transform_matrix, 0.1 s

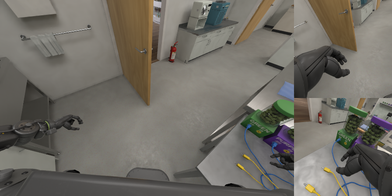R 241 -588 113, 23 30 -93, 79 -61 0, 12, tips 13 22 105, 13 57 105, 5 36 62, -9 34 55, -18 33 50. L 336 401 140, 3 -37 -93, -100 -8 0, 21, tips 12 -22 105, 20 -56 106, 5 -56 105, -8 -34 56, -18 -33 50. Base. Head 4 50. Camera 129 5 658, 64 4 -77, 7 -100 0
right matrix: 0.568 0.792 0.225 0.241 0.735 -0.611 0.295 -0.588 0.371 -0.002 -0.929 0.113; gripper: 0.012; thumb: 0.013 0.022 0.105; index: 0.013 0.057 0.105; middle: 0.005 0.036 0.062; ring: -0.009 0.034 0.055; little: -0.018 0.033 0.050
left matrix: 0.078 -0.996 0.034 0.336 -0.924 -0.085 -0.373 0.401 0.375 -0.002 -0.927 0.140; gripper: 0.021; thumb: 0.012 -0.022 0.105; index: 0.020 -0.056 0.106; middle: 0.005 -0.056 0.105; ring: -0.008 -0.034 0.056; little: -0.018 -0.033 0.050
base: 0.000 0.000 0.000
head: 0.068 0.873

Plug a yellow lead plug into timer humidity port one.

right matrix: 0.551 0.805 0.221 0.251 0.746 -0.594 0.301 -0.585 0.374 -0.001 -0.928 0.117; thumb: 0.012 0.022 0.104; index: 0.013 0.056 0.105; middle: 0.005 0.037 0.062; little: -0.018 0.033 0.049
left matrix: 0.078 -0.996 0.034 0.335 -0.924 -0.085 -0.373 0.400 0.375 -0.003 -0.927 0.140; index: 0.019 -0.056 0.106; ring: -0.008 -0.034 0.055; little: -0.017 -0.033 0.049
base: 0.000 0.000 0.001
